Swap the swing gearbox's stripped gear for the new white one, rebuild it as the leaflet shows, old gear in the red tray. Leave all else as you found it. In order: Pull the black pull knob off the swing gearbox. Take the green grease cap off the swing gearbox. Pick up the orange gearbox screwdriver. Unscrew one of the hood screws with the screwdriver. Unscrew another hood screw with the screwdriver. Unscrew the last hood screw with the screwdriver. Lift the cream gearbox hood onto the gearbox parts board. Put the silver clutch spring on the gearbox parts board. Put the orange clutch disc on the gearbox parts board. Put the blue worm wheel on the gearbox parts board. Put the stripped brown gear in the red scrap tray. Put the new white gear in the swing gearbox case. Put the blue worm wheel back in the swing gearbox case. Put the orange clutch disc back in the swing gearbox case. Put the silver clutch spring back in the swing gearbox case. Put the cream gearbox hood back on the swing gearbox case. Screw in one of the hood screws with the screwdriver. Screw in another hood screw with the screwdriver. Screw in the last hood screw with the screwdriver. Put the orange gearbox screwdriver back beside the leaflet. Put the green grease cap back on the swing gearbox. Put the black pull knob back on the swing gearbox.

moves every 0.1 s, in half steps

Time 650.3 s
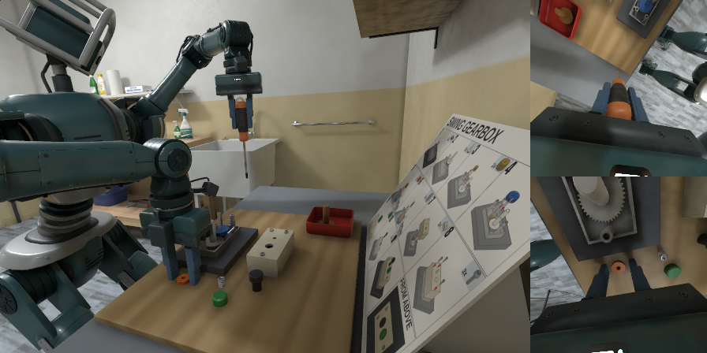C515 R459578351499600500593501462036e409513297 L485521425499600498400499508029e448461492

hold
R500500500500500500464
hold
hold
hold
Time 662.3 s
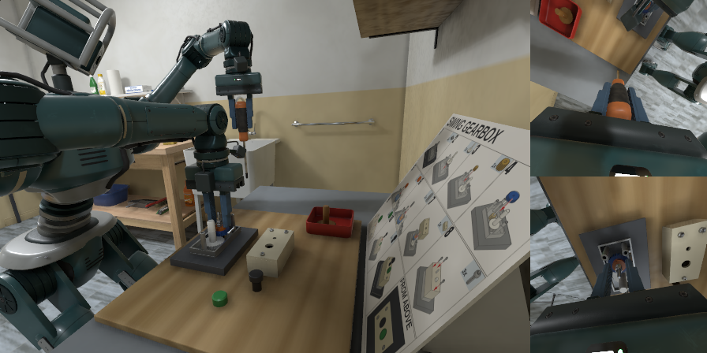C515 R472566380500600500593500462029e432506317 L485521425499600498400499508029e448461492

R500498500500500500540
R500500500500500500540
R500500500500500500534
hold
hold
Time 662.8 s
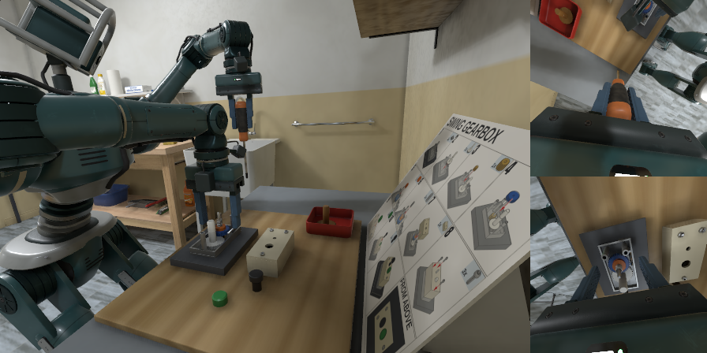C515 R472566380500600500593500462074e432506317 L485521425499600498400499508029e448461492

hold
hold
hold
R500486500
R500466500
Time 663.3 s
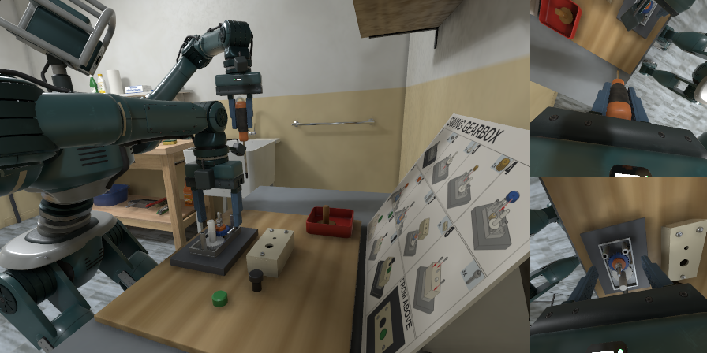C515 R472564380500600500593500462077e432506317 L485521425499600498400499508029e448461492

R506454495
R519452486
R541466471
R564486455
R573498448
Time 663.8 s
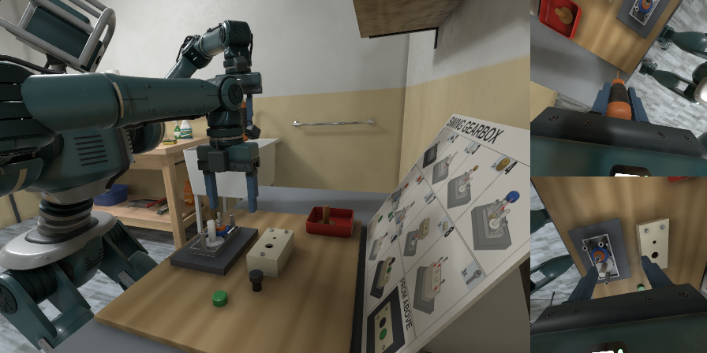C515 R482555372500600500593500462077e432503318 L485521425499600498400499508029e448461492

R573502446
R564504451
R554506460
R538516475
R521528488
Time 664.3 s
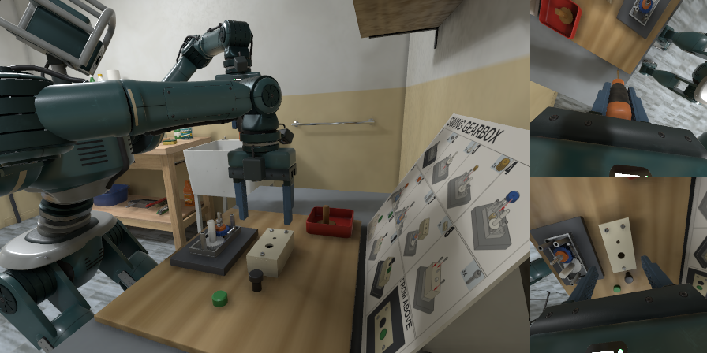C515 R497558362499600500593501462077e435505321 L485521425499600498400499508029e448461492

R508524495
R502512496
hold
hold
hold
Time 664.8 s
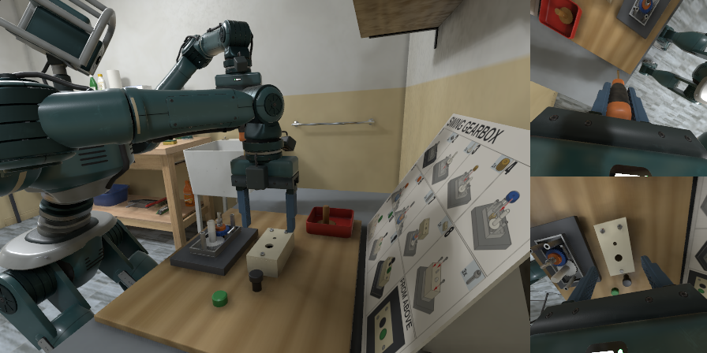C515 R497561361500600500593500462077e435507321 L485521425499600498400499508029e448461492

R500512500
R500530500
R500550498
R500560498
R500552500
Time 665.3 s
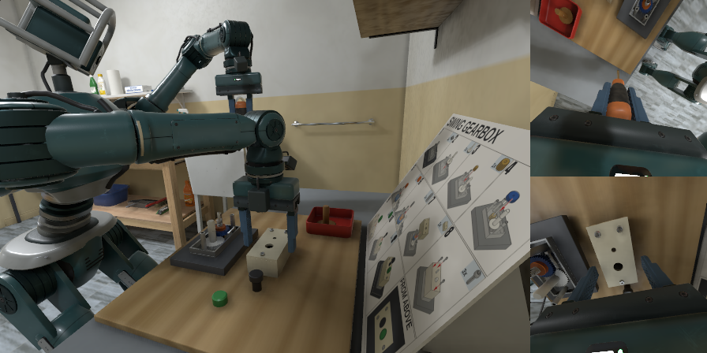C515 R497572361499600500593500462077e435512321 L485521425499600498400499508029e448461492

R500536500
R500518500
hold
hold
R500498500500500500460
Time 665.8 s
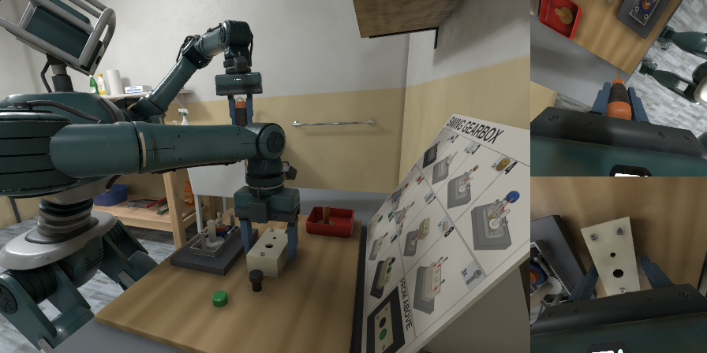C515 R497575361500600500593500462077e435514321 L485521425499600498400499508029e448461492

R500498500500500500460
R500500500500500500460
R500500500500500500460e502492502
R500500500500500500460
R500500500500500500490
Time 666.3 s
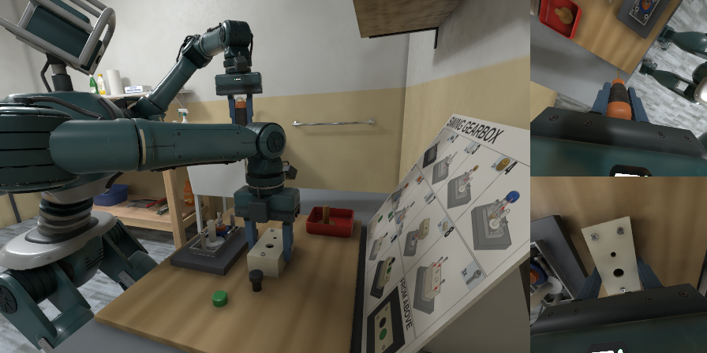C515 R497575361500600500593500462058e435513321 L485521425499600498400499508029e448461492

R500498500500500500490
R500484500500500500490
R500464500
R498438500
R494420501
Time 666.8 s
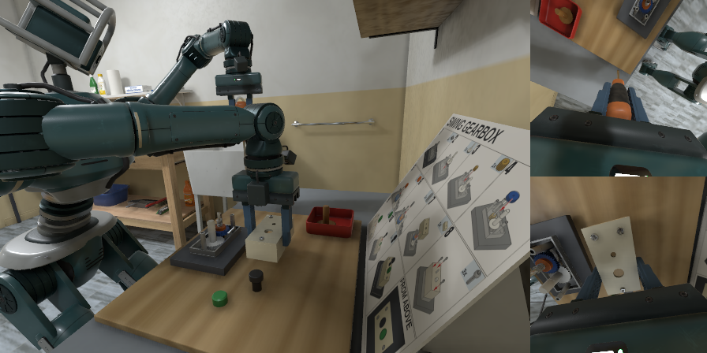C515 R497565361500600500593500462057e435509321 L485521425499600498400499508029e448461492

R479416508
R458428519
R436456527
R419482531
R415494533
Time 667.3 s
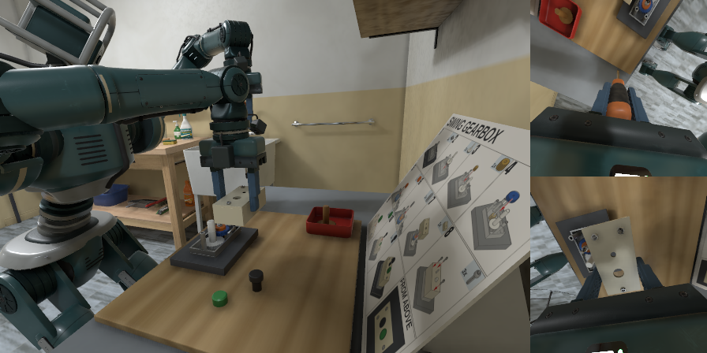C515 R481552367500600499593499462057e430502316 L485521425499600498400499508029e448461492

R419500533
R436508527
R456514518e491498491
R477524510e496502496
R494530503
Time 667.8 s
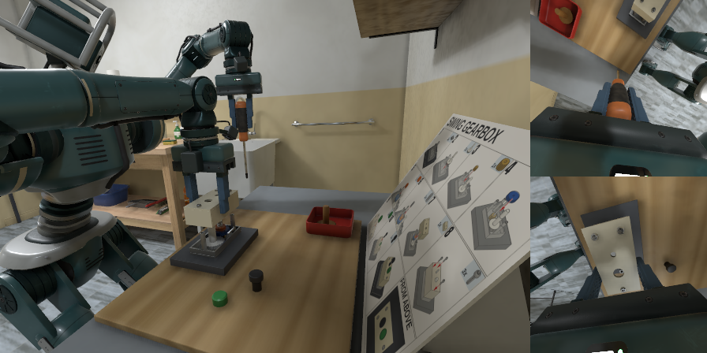C515 R469556373500600499593500462057e426502312 L485521425499600498400499508029e448461492

R500522500
R500508500
hold
R500500500
hold
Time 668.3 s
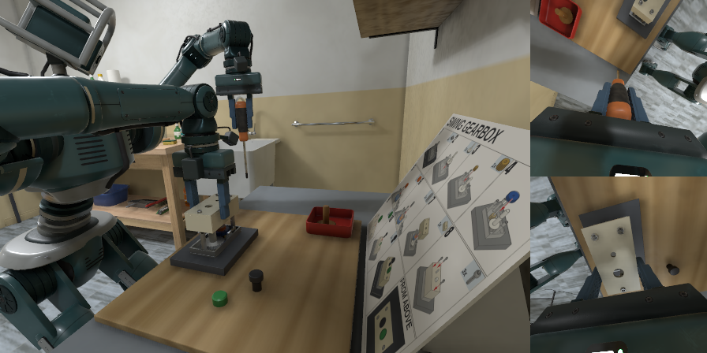C515 R469558373500600500593500462057e427503312 L485521425499600498400499508029e448461492

hold
hold
R500512498
R500524498
R500528500
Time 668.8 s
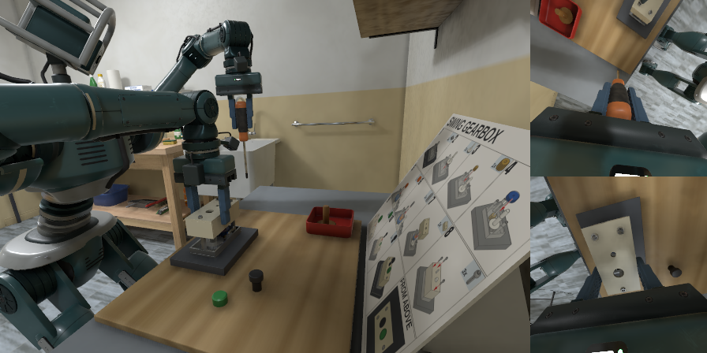C515 R469561372500600500593500462057e427504311 L485521425499600498400499508029e448461492

R500524502
R500514502
R500506500
hold
hold
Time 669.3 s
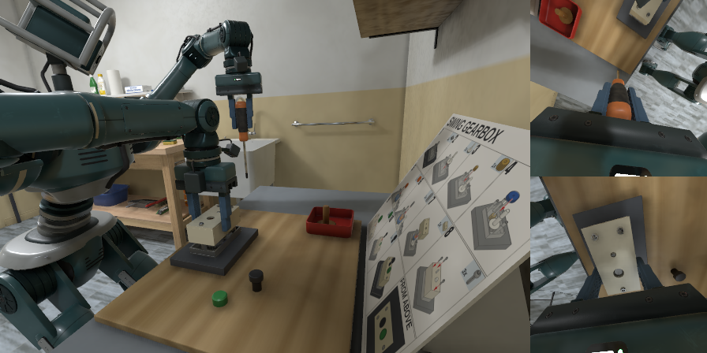C515 R469564373500600500593500462057e427506311 L485521425499600498400499508029e448461492

hold
R500500500
R500502500
R500504500
R500506500
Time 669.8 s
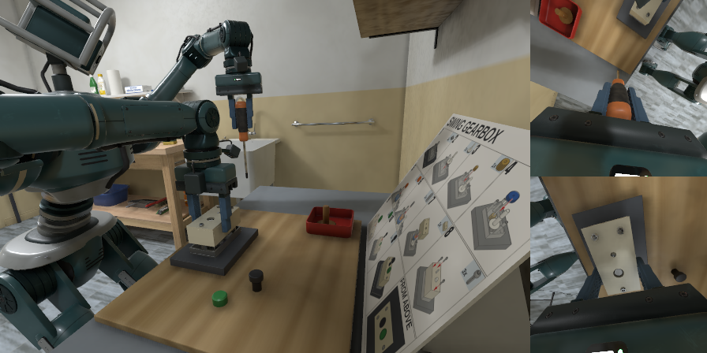C515 R469565373500600500593500462057e427506311 L485521425499600498400499508029e448461492

R498508500
R498510500
R500510500
R500510500
hold
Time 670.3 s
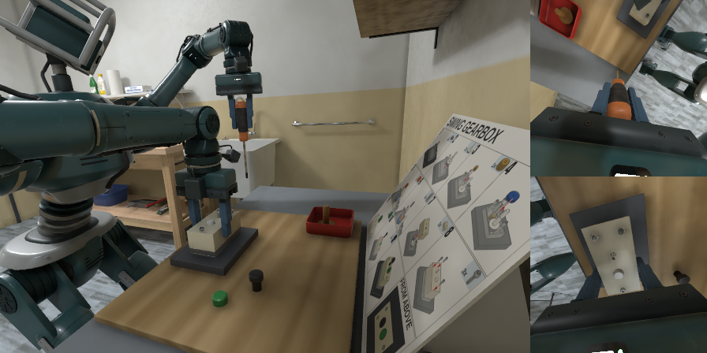C515 R469567372500600500593500462057e427507311 L485521425499600498400499508029e448461492

hold
hold
hold
hold
R500504500500502500519
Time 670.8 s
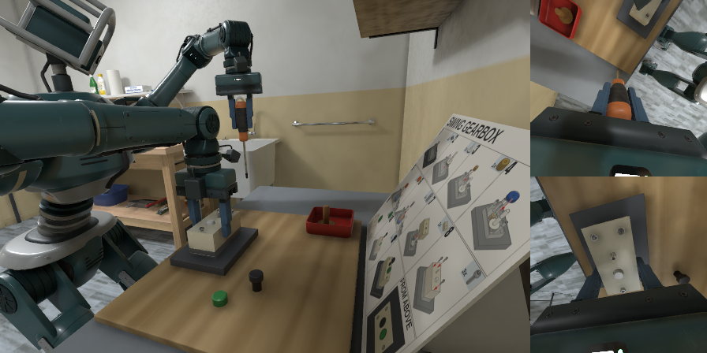C515 R469567372500600500593500462058e427507311 L485521425499600498400499508029e448461492

hold
R500502500500500500500
hold
R500488500
R500468500
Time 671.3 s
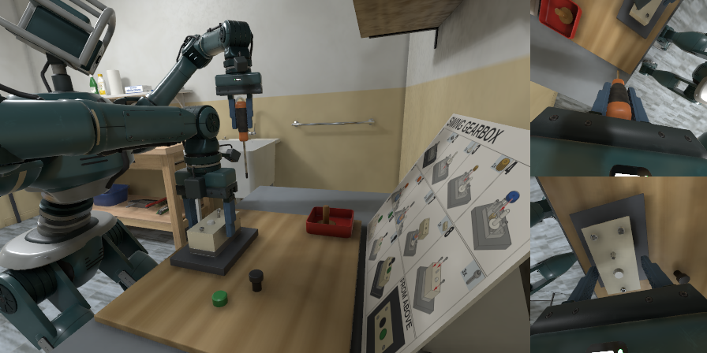C515 R469566372500600500592500462076e427507311 L485521425499600498400499508029e448461492

R500446496504500498500
R499428492512500495500
R495432486523500492500
R496454480529500488500
R496470476533500487500
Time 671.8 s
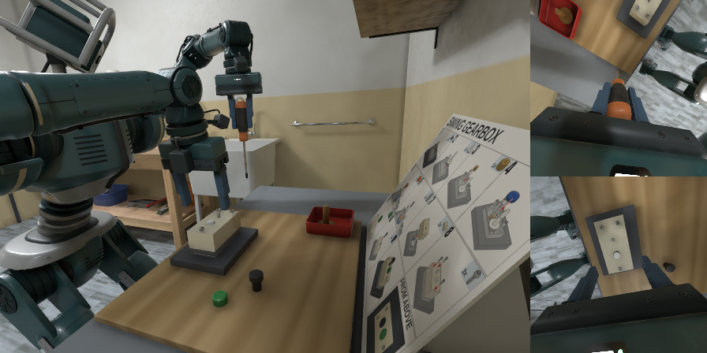C515 R468550369507598518592500462076e418505304 L485521425499600498400499508029e448461492

R494472477535500487500
R494474477535500487500e427518456
R494478477533500487500
R494480475533500487500
R494484475535500487500
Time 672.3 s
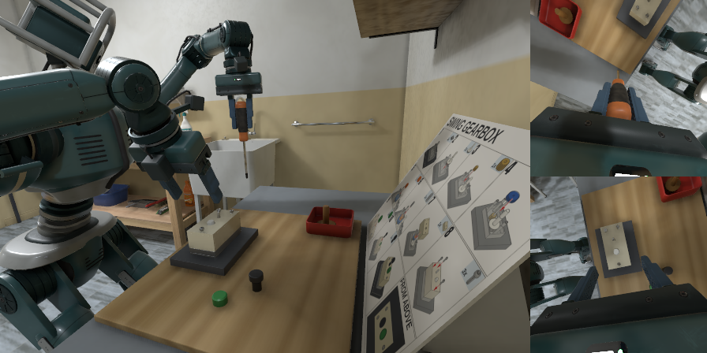C515 R466544362520585549592500462076e399511292 L485521425499600498400499508029e448461492

R492486473535500487500
R492486473535500487500
R492486473533500487500 L499500494500498500500
R492486473533500487500 L494500481500494500500
R492486473535500485500 L485500463500492500500
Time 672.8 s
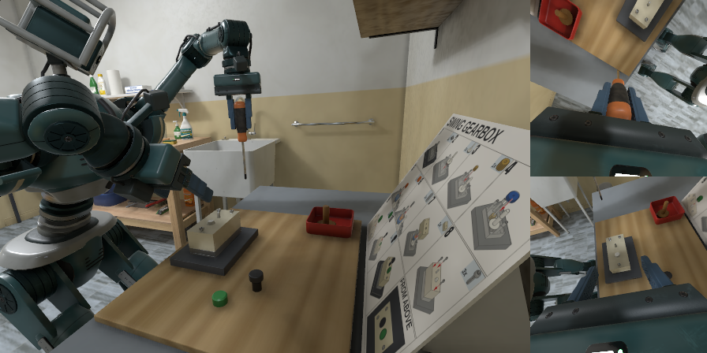C515 R464540355530561573593500462076e381517288 L484521422499600498400499505029e448461490

R492484473535500485500 L479500442500492500500
R490484471533500487500 L472500425500490500500e495488437
R490484471533500487500 L469500415500490500500e492488427
R490484471535500487500 L467498413500490500500e492494425
R490484471535500487500 L467500413498490500500e492498425
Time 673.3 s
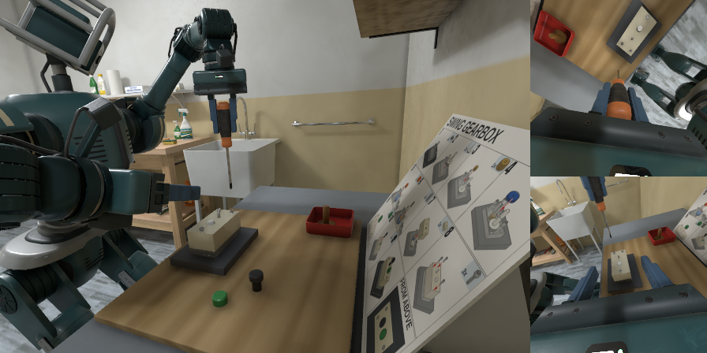C515 R461535347536530588592501462076e369518287 L475521401499600499400499496029e447459473

R490484471533498487500 L471504421498492500500
R488484471533498487500 L475512436500492500500
R490486473531500489500 L484518456500492500500
R494488481523500490500 L492520477500494500500
R497492490513500493500 L497514492498496500500
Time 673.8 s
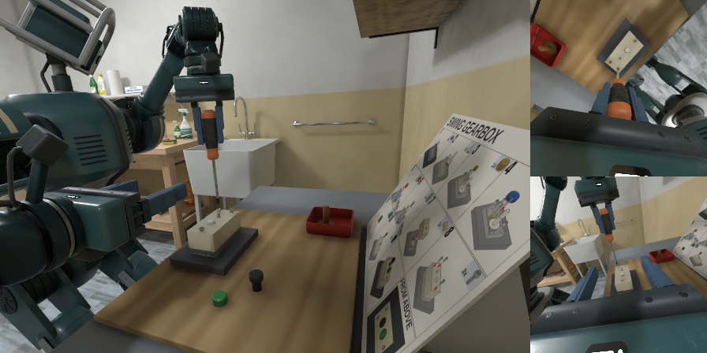C515 R459531340537502593593500463076e365519288 L471525388499600498401499489029e446460459

hold
R500500500502500500500 L500500500
R500500500 L500500500
hold
hold
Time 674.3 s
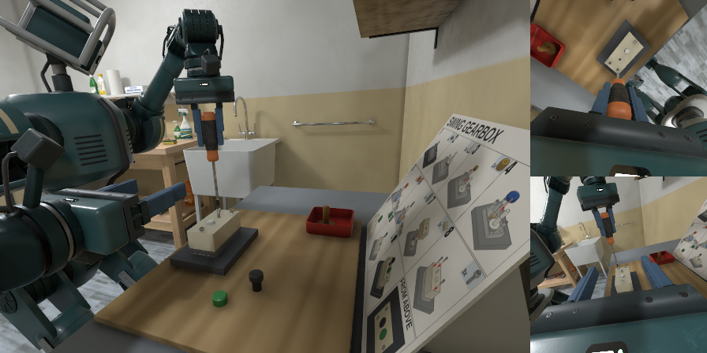C515 R459531340538500593593500462076e365519288 L471525388499600498401499488029e446460459

L500506502
L500512502500498500500
L500516502
L500516500
hold
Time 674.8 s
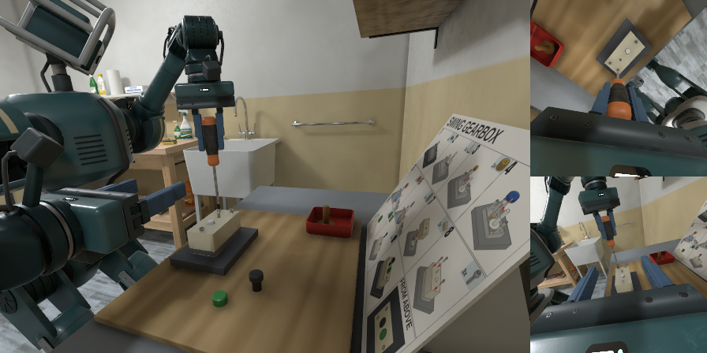C515 R458531340538500593593500462076e365519288 L471527388500600498401500487029e447461460

hold
L500510500
hold
L500510500500508500500
L498510500502548500500e510510501
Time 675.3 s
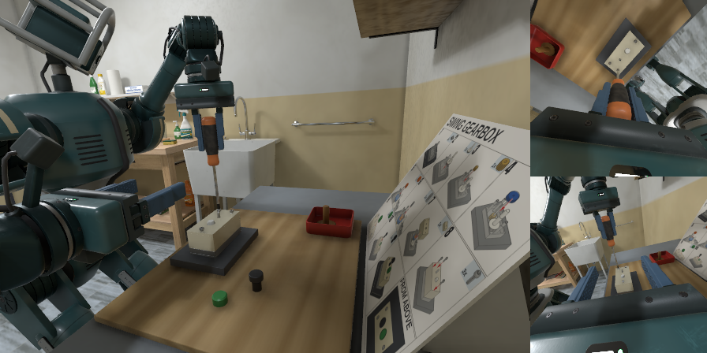C515 R458531340538500593593500462076e365519288 L470527388500600498400500495029e447461460

L498510500502590498500e522520506
L498510502500608500500e531526511
L500510504500612500500e531530513
L500510502500614500500e529532511
L502510502500614500500e528532506
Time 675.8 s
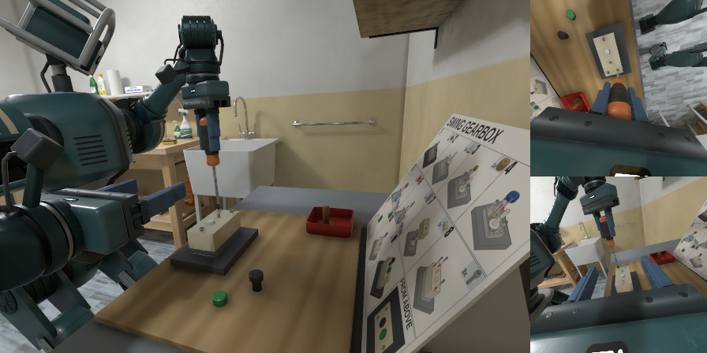C515 R458531340538500593593500462076e365519288 L470528388498600499443500582029e453467462

L502510502500612500500e528530506
L502510504500612500500e526530506
L502510502500612500500e522530504
L504510502500612500500e520530504
L504510502500612500500e520528504
